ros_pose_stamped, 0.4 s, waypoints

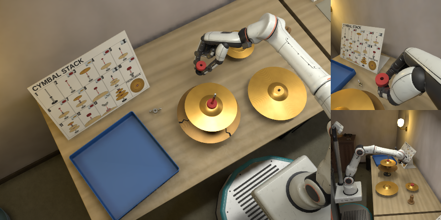R 677 137 211, -18 59 -79, 96 28 -1, 3, tips 21 48 176, 23 81 178, 9 64 89, -14 61 79, -31 60 72. Camera 253 585 1335, 29 -20 -94, -55 -83 0
pose: {position: {x: 0.6770, y: 0.1375, z: 0.2108}, orientation: {x: -0.570, y: -0.755, z: -0.193, w: 0.262}}
gripper: {position: 0.0031}
thumb: {thumb_x: 0.0213, thumb_y: 0.0481, thumb_z: 0.1762}
index: {index_x: 0.0229, index_y: 0.0806, index_z: 0.1785}
middle: {middle_x: 0.0093, middle_y: 0.0642, middle_z: 0.0889}
ring: {ring_x: -0.0142, ring_y: 0.0608, ring_z: 0.0793}
little: {little_x: -0.0311, little_y: 0.0597, little_z: 0.0722}

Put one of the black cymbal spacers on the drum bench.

pose: {position: {x: 0.7267, y: 0.1259, z: 0.0751}, orientation: {x: -0.562, y: -0.760, z: -0.192, w: 0.263}}
gripper: {position: 0.0000}
thumb: {thumb_x: 0.0223, thumb_y: 0.0598, thumb_z: 0.1730}
index: {index_x: 0.0242, index_y: 0.0686, index_z: 0.1742}
middle: {middle_x: 0.0093, middle_y: 0.0642, middle_z: 0.0887}
ring: {ring_x: -0.0147, ring_y: 0.0608, ring_z: 0.0794}
little: {little_x: -0.0304, little_y: 0.0591, little_z: 0.0727}
